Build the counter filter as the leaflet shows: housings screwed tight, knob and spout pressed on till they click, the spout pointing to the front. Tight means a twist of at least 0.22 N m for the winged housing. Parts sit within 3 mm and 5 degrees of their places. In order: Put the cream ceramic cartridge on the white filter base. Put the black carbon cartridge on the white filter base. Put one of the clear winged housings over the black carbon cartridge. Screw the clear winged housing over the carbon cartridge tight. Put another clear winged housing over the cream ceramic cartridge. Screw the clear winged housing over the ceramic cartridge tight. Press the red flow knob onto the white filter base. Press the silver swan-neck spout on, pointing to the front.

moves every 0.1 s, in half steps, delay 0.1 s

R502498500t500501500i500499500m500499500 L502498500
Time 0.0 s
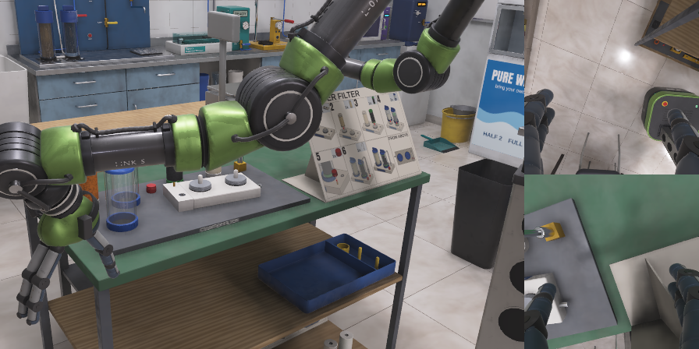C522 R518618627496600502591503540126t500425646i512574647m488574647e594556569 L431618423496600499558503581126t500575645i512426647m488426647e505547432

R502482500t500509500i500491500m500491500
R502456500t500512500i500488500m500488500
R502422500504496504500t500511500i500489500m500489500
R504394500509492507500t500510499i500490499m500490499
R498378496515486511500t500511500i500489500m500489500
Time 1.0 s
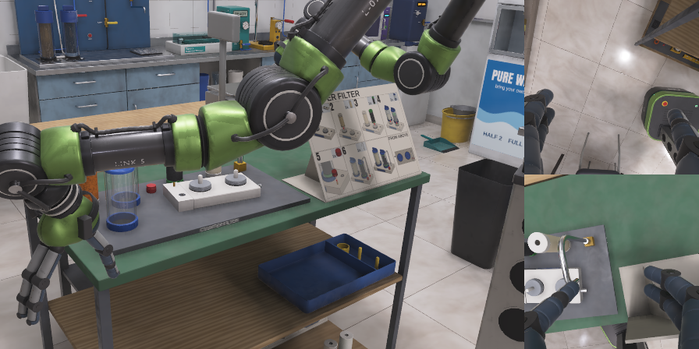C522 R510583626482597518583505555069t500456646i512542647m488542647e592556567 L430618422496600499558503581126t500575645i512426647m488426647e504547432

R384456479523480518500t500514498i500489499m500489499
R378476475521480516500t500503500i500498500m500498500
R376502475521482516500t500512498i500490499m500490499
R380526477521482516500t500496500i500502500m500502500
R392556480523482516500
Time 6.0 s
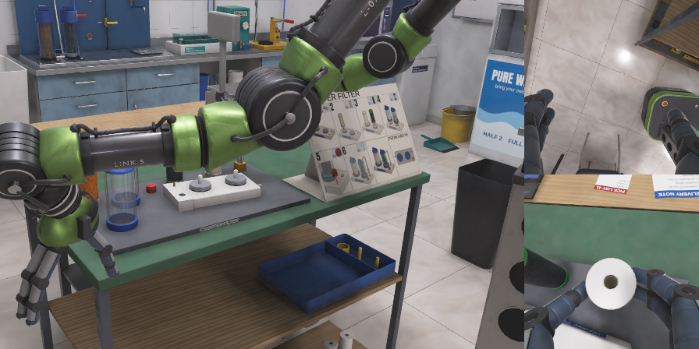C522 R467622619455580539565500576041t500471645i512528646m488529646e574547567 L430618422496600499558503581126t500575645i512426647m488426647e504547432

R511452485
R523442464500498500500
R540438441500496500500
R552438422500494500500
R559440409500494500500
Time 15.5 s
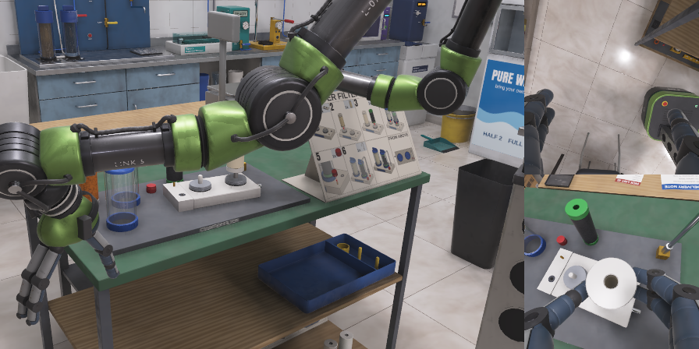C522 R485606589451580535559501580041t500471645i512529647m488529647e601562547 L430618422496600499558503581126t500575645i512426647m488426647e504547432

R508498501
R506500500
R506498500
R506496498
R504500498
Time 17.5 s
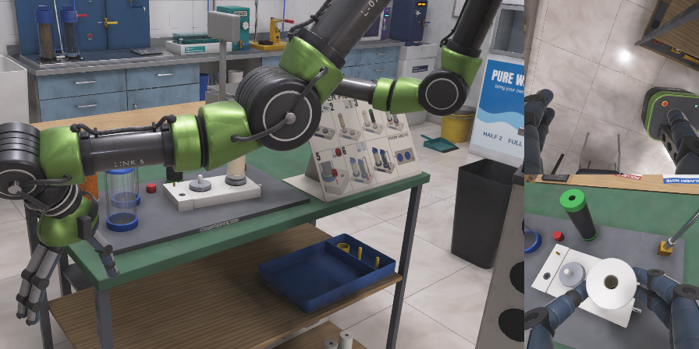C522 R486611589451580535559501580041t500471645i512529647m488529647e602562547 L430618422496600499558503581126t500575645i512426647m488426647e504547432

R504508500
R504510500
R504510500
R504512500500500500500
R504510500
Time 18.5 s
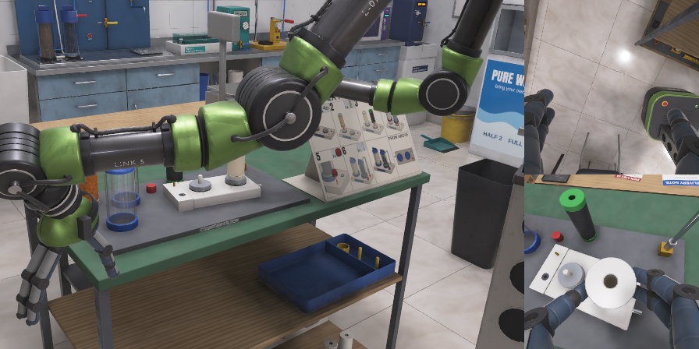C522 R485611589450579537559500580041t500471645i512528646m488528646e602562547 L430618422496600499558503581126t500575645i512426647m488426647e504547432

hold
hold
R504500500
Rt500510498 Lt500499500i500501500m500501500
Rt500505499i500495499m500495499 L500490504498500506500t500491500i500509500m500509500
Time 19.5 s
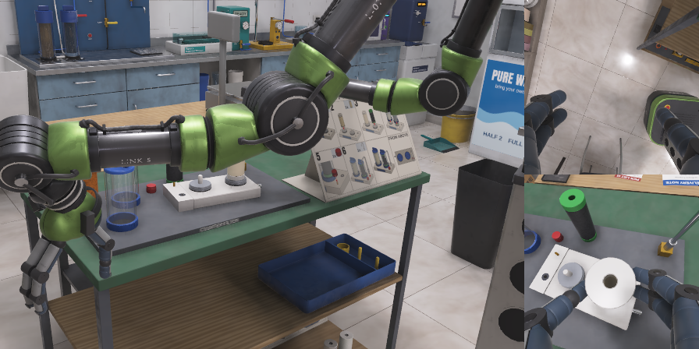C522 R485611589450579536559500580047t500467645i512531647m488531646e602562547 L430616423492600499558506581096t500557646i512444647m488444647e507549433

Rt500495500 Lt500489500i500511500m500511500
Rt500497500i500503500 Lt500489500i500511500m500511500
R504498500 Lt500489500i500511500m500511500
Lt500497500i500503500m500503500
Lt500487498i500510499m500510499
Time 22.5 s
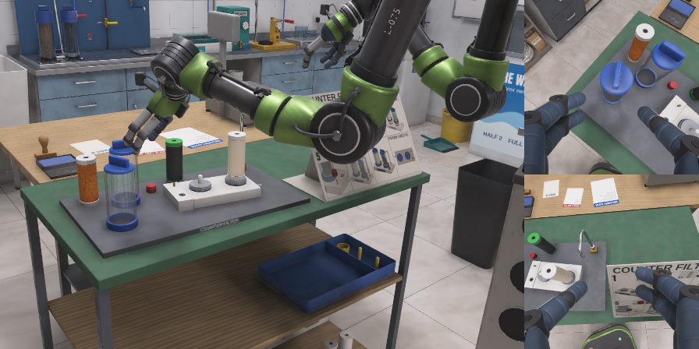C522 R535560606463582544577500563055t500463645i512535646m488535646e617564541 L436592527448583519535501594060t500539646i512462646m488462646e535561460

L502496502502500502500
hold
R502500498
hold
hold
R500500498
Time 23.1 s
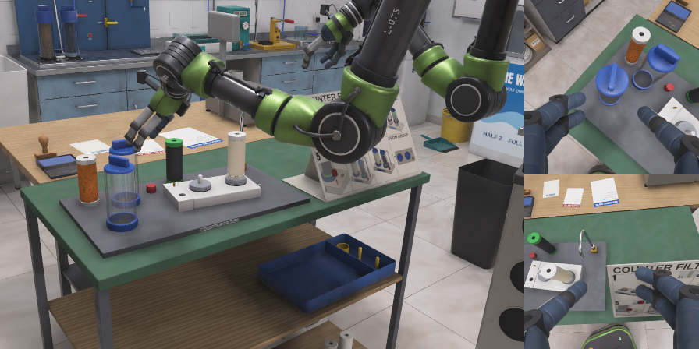C522 R535560606463582544577500563055t500463645i512535646m488535646e617564541 L436591528447583519535500594060t500539646i512462646m488462646e535561460

R500500496 L504498498
hold
hold
L502498498
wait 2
B502500496
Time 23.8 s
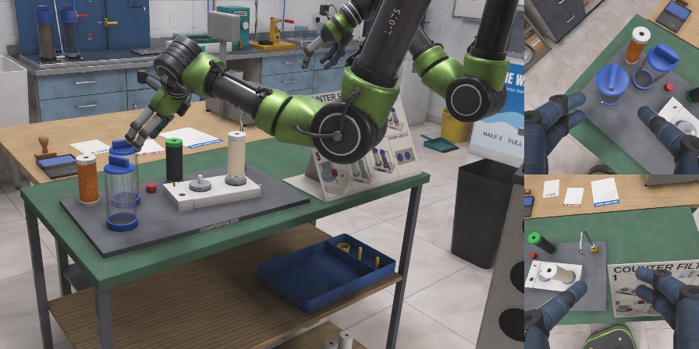C522 R534560605463582544577500563055t500463645i512535646m488535646e617564541 L437591528447583519535500594060t500539646i512462646m488462646e535561460

B509500484
B519500467
B528500452
B535499441
B538499435
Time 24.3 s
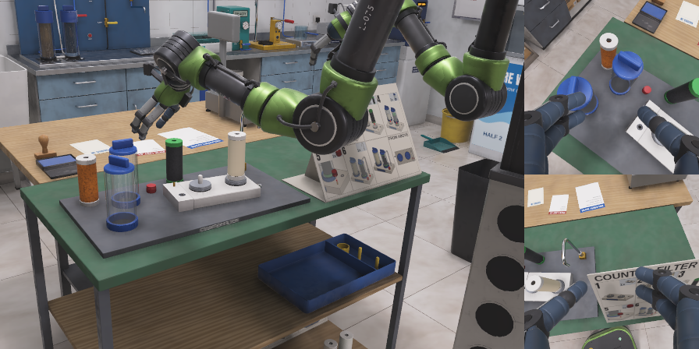C522 R543560620470582549585500552055t500463645i512535646m488535646e616564546 L436591556450582527547500588060t500539646i512462646m488462646e524561476

B538499434
B535499439
B529499449
B520499464
B510500481
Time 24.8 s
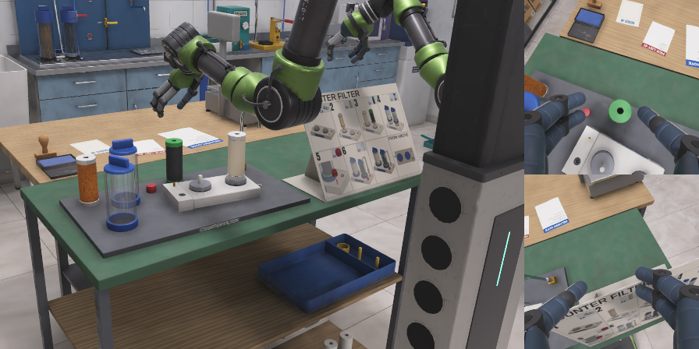C522 R560561642481582554594500533055t500463645i512535646m488535646e616564552 L441592603457583536565501576060t500539646i512462646m488462646e511561503

hold
hold
hold
hold
hold
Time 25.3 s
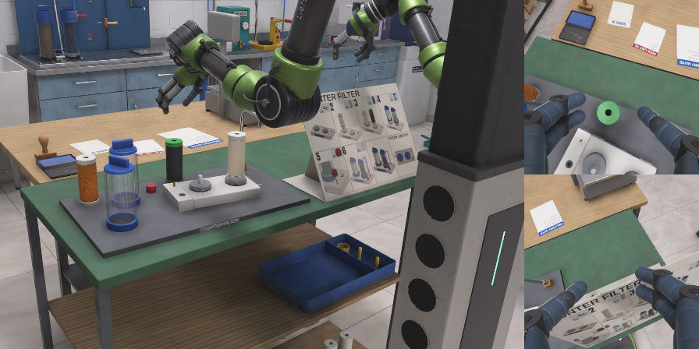C522 R560560641481582555594500533055t500463645i512535646m488535646e616564552 L442591601457582537565500576060t500539646i512462646m488462646e511561504

hold
hold
hold
hold
hold
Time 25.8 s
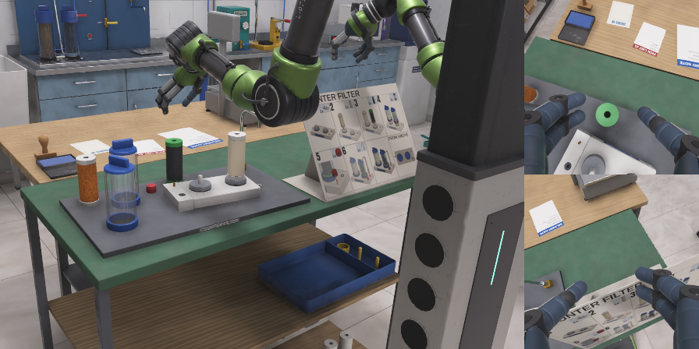C522 R560560642481582554594500533055t500463645i512535646m488535646e616564553 L442591602457583536565500576060t500539646i512462646m488462646e511561505

hold
hold
L500502500
L500518498
L500538496
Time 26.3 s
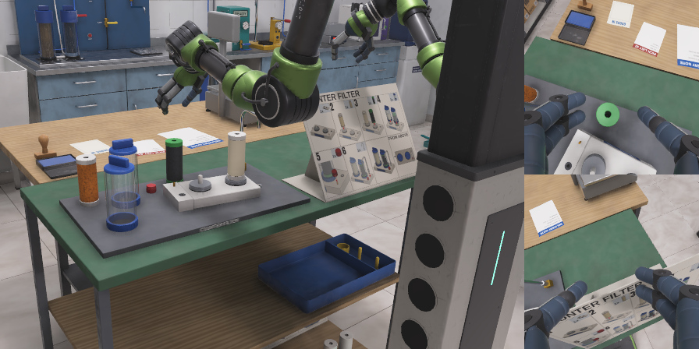C522 R560560642481582554594500533055t500463645i512535646m488535646e616564553 L441592602457582536565500576060t500539646i512462646m488462646e511561505

L500558494
L500566494
L500564496
L500554498
L502534498
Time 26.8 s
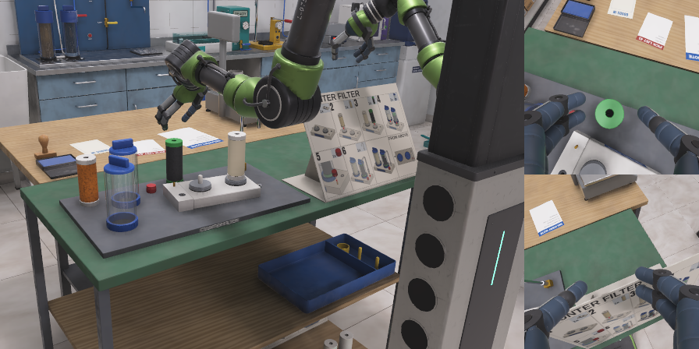C522 R560560642481582554594500533055t500463645i512535646m488535646e616564553 L441606602457583536565500576060t500539646i512462646m488462646e511561504

L502516498
L502504498
hold
hold
L502518498
L502540498
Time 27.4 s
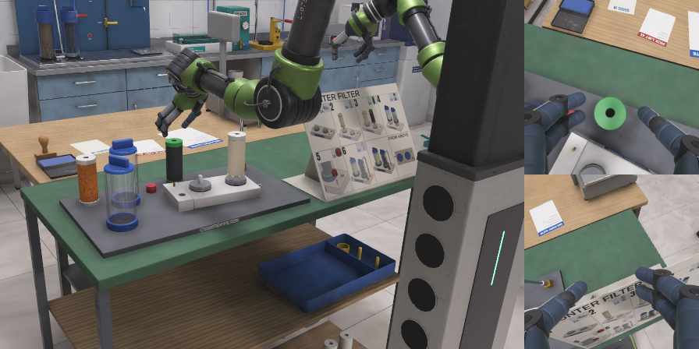C522 R560560642481582554594500533055t500463645i512535646m488535646e616564553 L441607602457582536565500576060t500539646i512462646m488462646e511561503

L502560500
L502566500
L502562498
L502550498
L502532496
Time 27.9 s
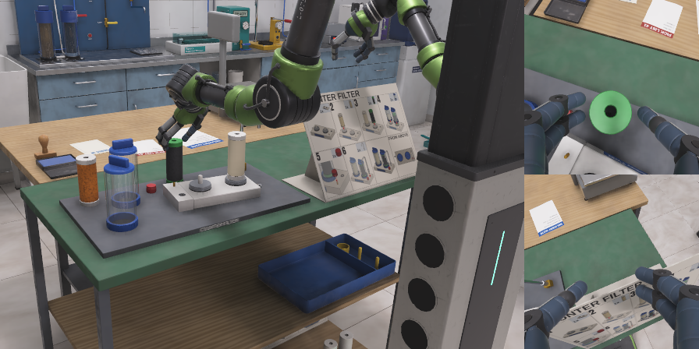C522 R560560642481582554594500533055t500463645i512535646m488535646e616564553 L441619602457583536565500576060t500539646i512462646m488462646e511561504

hold
L502504498
hold
hold
hold
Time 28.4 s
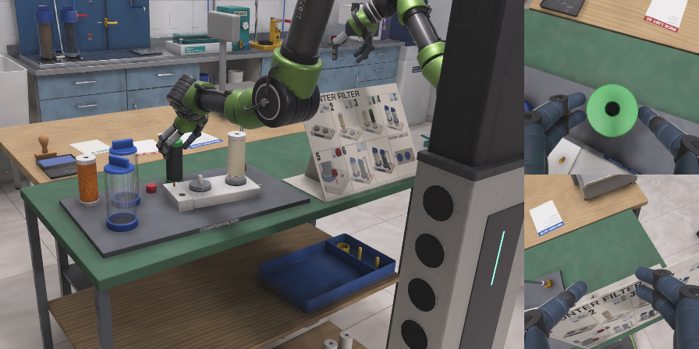C522 R560560642481582554594500533055t500463645i512535646m488535646e616564553 L441622602457583536565500576060t500539646i512462646m488462646e511561504

Lt500495500i500505500m500505500
hold
Lt500495500i500505500m500505500
Lt500495500i500505500m500505500
Lt500495500i500505500m500505500
Lt500495500i500505500m500505500
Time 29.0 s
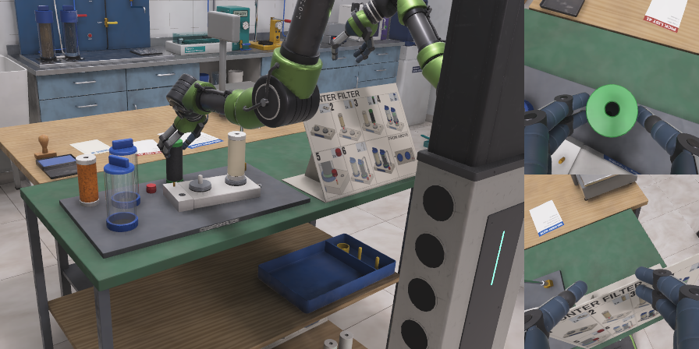C522 R560560642481582554594500533055t500463645i512535646m488535646e616564553 L441622602457583536565500576046t500532646i512469647m488469647e511561504

Lt500495500i500505500m500505500
Lt500499500i500501500m500501500
Lt500494498i500504499m500504499
Lt500490497i500507498m500507498
Lt500487497i500509498m500510498
Lt500488497
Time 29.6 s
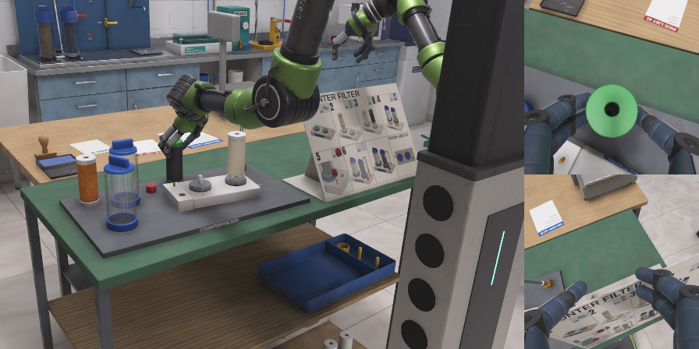C522 R560560642481582554594500533055t500463645i512535646m488535646e616564553 L441622602457583536565500576041t500529645i512471646m488471646e511561504

Li500510498m500510498
hold
L502488498
L502472498
L511454487
L526442470500502500500
L542438449
L555438432
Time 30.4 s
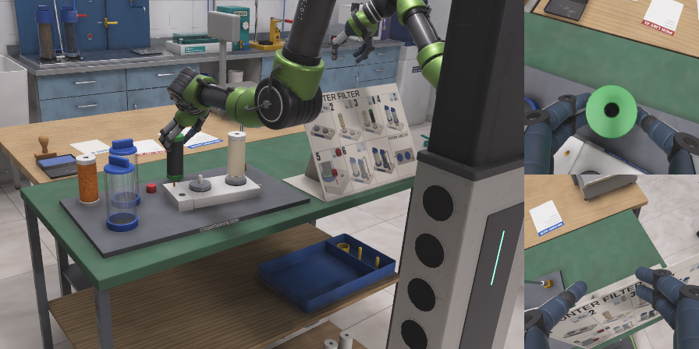C522 R560560642481582554594500533055t500463645i512535646m488535646e616564553 L444614598457583537565500576041t500529645i512471646m488471646e515563500

L564440421
L568440415
L568444419
L565452425
L552472440
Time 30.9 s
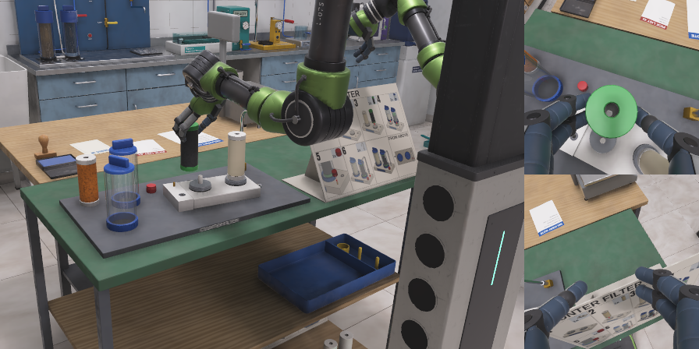C522 R560560642481582554594500533055t500463645i512535646m488535646e616564553 L457603583457583537565500576041t500529645i512471646m488471646e529564484

L531502460
L516518479
L505518492
hold
hold
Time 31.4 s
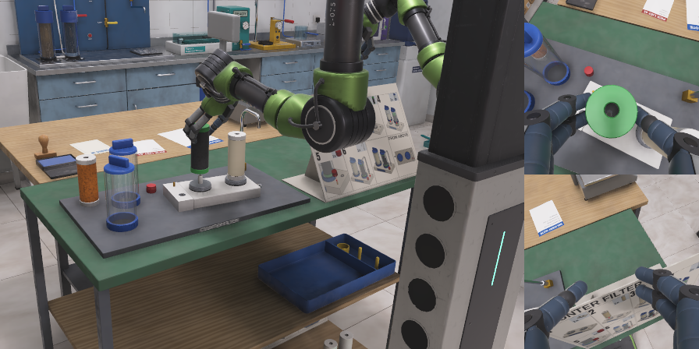C522 R560560642481582554594500533055t500463645i512535646m488535646e616564553 L462604577457583537565500576041t500529645i512471646m488471646e533564480

hold
hold
L502500498
L502504500498500502500
L502508500
L502510500498500502500
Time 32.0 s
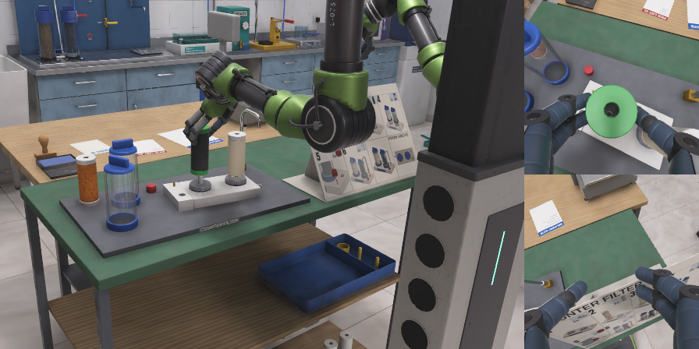C522 R560560642481582554594500533055t500463645i512535646m488535646e616564553 L462605577457583536565501576041t500529645i512471646m488471646e533564480

L502512498
L502512498
L502512498
L502514498
L502498498
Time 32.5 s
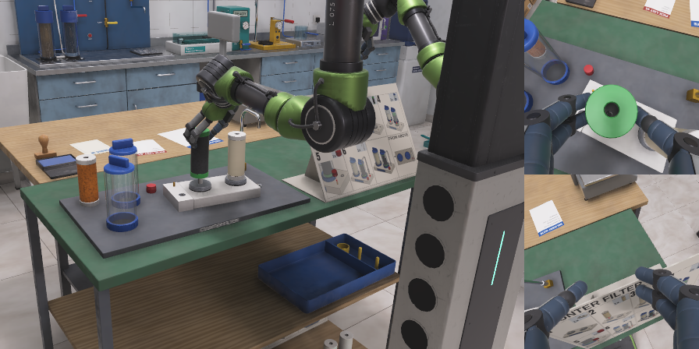C522 R560560642481582554594500533055t500463645i512535646m488535646e616564553 L462606577456582536565502576040t500528645i512471646m488471646e533564480

hold
hold
hold
hold
hold
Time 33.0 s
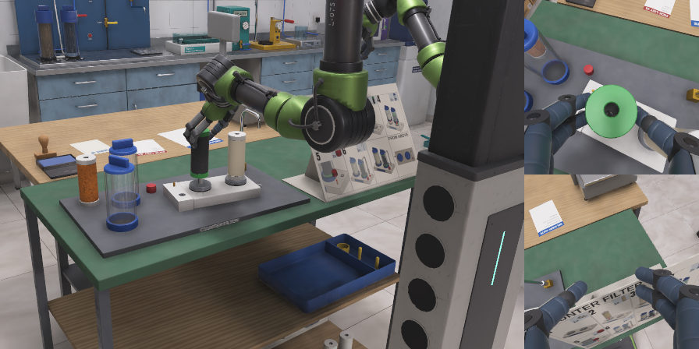C522 R560560642481582554594500533055t500463645i512535646m488535646e616564553 L462606577456583536565502576040t500528645i512471646m488471646e533564480

hold
L502502498
hold
L500504498
hold
L502504498
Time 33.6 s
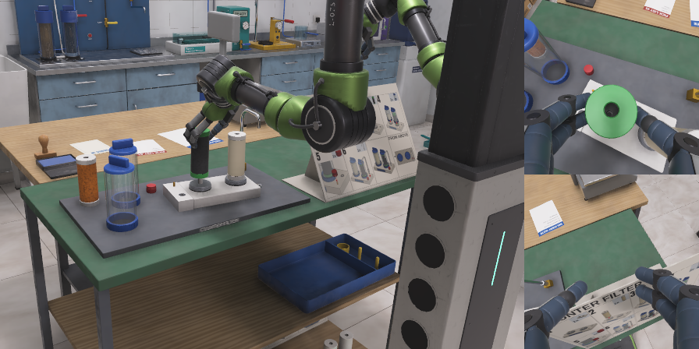C522 R560560642481582554594500533055t500463645i512535646m488535646e616564553 L462606577456582536565502576040t500528645i512471646m488471646e533564480

L502504498
L500502498
L502500498
L502500500
L502498498
L502500496
L502498496
L500496496
L498498498
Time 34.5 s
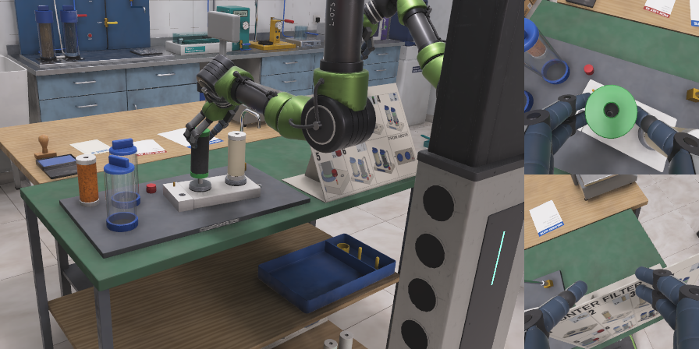C522 R560560642481582554594500533055t500463645i512535646m488535646e616564553 L462606577456583536565502576040t500528645i512471646m488471646e533564479

L498502498
hold
L502504498
L502506498
hold
L504504498
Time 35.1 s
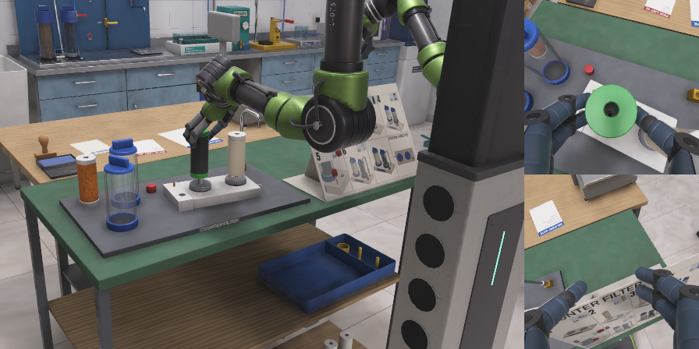C522 R560560642481582554594500533055t500463645i512535646m488535646e616564553 L462606577456582536565502576040t500528645i512471646m488471646e533564480

L502502498
L498500500
L498500502
L500498502
L504500502
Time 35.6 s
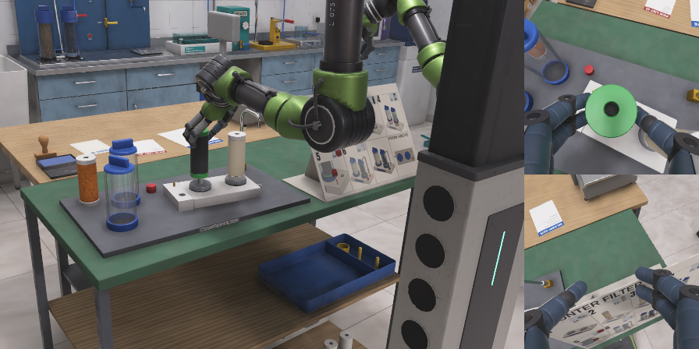C522 R560560642481582554594500533055t500463645i512535646m488535646e616564553 L462606577456583536565502576040t500528645i512471646m488471646e533564480

hold
L506498500
hold
L502500498
L500502500
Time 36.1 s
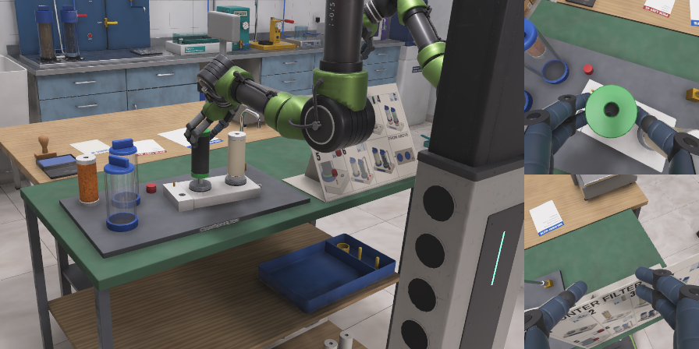C522 R560560642481582554594500533055t500463645i512535646m488535646e616564553 L462606577456583536565502576040t500528645i512471647m488471646e533564480

L500504498
L502506498
L502506498
L502506498
L502508498
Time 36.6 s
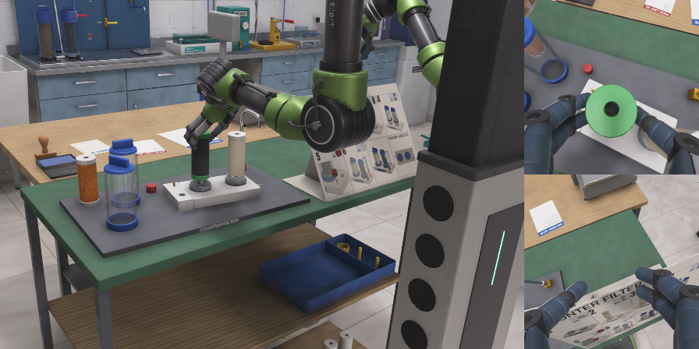C522 R560560642481582554594500533055t500463645i512535646m488535646e616564553 L462608577456583536565502576040t500528645i512471647m488471646e533564480

L502508498
L502508498
L502506498
L500506498
L500508498
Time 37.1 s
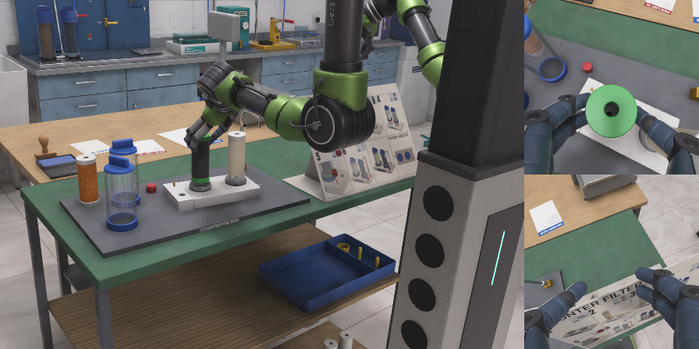C522 R560560642481582554594500533055t500463645i512535646m488535646e616564553 L462610577456583536565502576040t500528645i512471647m488471646e533564480

L500508500
L502508500
L502508498
L502508498
L502508498
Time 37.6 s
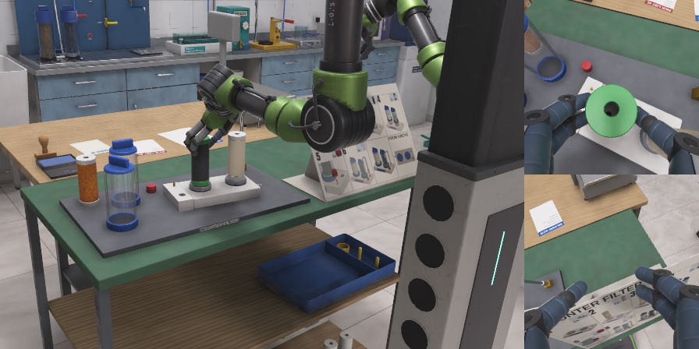C522 R560560642481582554594500533055t500463645i512535646m488535646e616564553 L462612577456583536565502576040t500528645i512471647m488471646e533564480

L502508498
L502510498
hold
Lt500490498i500511497m500511497
L502508498
L502506498
hold
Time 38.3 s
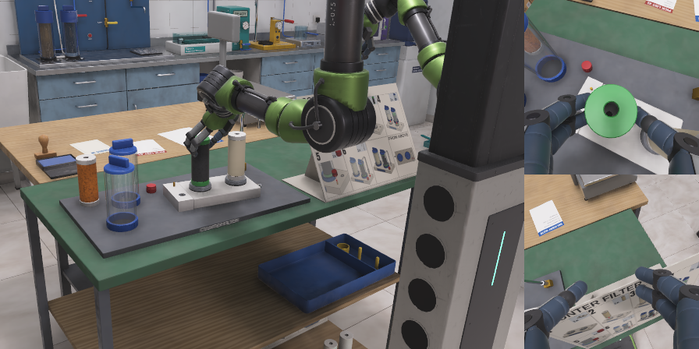C522 R560560642481582554594500533055t500463645i512535646m488535646e616564553 L462612577456582536565502576040t500528645i512471646m488471646e533564480

L500498498500500500500
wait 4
Lt500491498i500509498m500509498
Lt500496499i500504499m500504499
L502498500t500501500i500499500m500499500
L502494500t500502500i500498500m500498500
L500476500t500503500i500497500m500497500
